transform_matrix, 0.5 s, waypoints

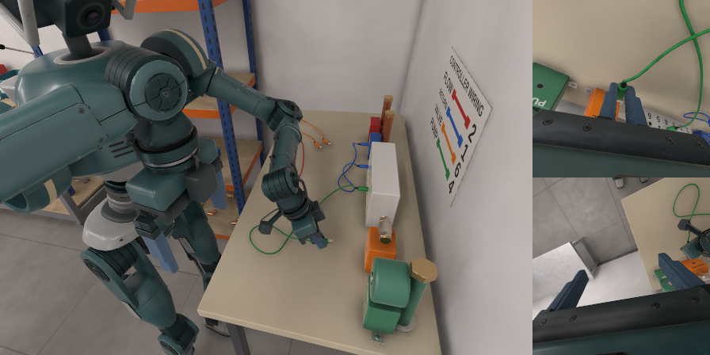R 375 -180 352, 0 0 -100, 0 100 0, 110. L 482 85 74, 38 20 -90, -48 88 -1, 14. Base. Camera 606 -385 663, -37 69 -62, 90 42 -8
right matrix: -1.000 0.000 0.000 0.375 0.000 1.000 0.000 -0.180 0.000 0.000 -1.000 0.352; gripper: 0.110
left matrix: -0.792 -0.478 0.379 0.482 -0.436 0.878 0.197 0.085 -0.427 -0.009 -0.904 0.074; gripper: 0.014
base: 0.000 0.000 0.000

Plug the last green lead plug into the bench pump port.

right matrix: -1.000 0.000 0.000 0.376 0.000 1.000 0.000 -0.180 0.000 0.000 -1.000 0.352
left matrix: -0.887 -0.192 0.421 0.544 -0.179 0.981 0.070 -0.021 -0.426 -0.014 -0.904 0.066; gripper: 0.000
